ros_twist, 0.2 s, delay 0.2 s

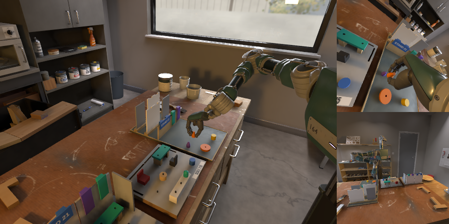R 397 -330 103, 2 0 -100, 76 -64 1, 12, tips 15 33 124, 24 59 125, 6 59 125, -10 42 56, -22 41 51. Base. Camera 536 458 656, -2 -87 -49, -100 1 2

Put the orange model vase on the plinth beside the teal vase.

twist: {linear: {x: 0.066, y: 0.223, z: 0.017}, angular: {x: 0.00, y: -0.03, z: 0.00}}
gripper: {position: 0.000}
thumb: {thumb_x: 0.000, thumb_y: 0.000, thumb_z: 0.000}
index: {index_x: 0.000, index_y: 0.000, index_z: 0.000}
middle: {middle_x: 0.000, middle_y: 0.000, middle_z: 0.000}
ring: {ring_x: 0.000, ring_y: 0.000, ring_z: 0.000}
little: {little_x: 0.000, little_y: 0.000, little_z: 0.000}
cmd_vel: {linear: {x: 0.000, y: 0.000}, angular: {z: 0.00}}
